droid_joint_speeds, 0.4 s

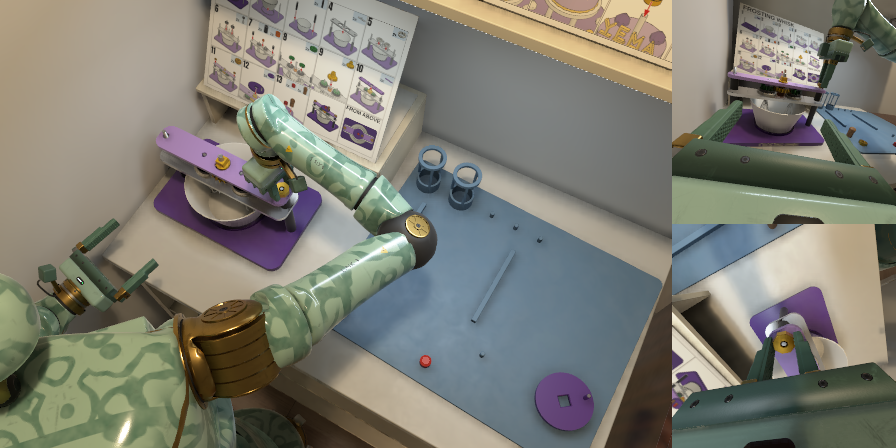R joints 46 65 -37 115 -151 130 142, 402 -364 1009, 0 0 -100, -50 87 0, 27. L joints -3 3 -26 110 88 -42 116, 390 -64 979, 48 -88 4, -88 -48 -1, 110. Torso joints 375. Base. Camera -190 -333 2025, 43 -9 -90, -29 -96 -4

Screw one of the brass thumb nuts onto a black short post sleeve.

[0.00, 0.00, 0.00, 0.01, 0.00, 0.01, 0.02, 0.62, 0.00, 0.00, 0.00, 0.00, 0.00, 0.00, 0.00, 0.00, 0.000, 0.000, 0.000, 0.000]
